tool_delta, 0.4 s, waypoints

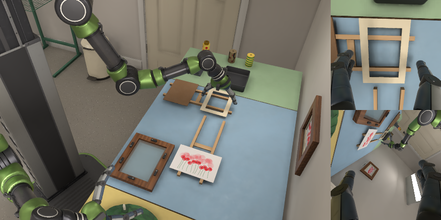R -123 771 451, 61 11 78, -56 -64 53, 126, tips 0 -79 143, 12 78 144, -12 78 144. L 255 911 1031, 9 97 20, 89 1 -45, 126, tips 0 79 143, 12 -78 145, -12 -78 145. Base. Camera 1722, 0 69 72, 100 0 0

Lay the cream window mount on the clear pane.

Ri500500501m500500501 L501497508500494492500t500500500i500500500 B500500500
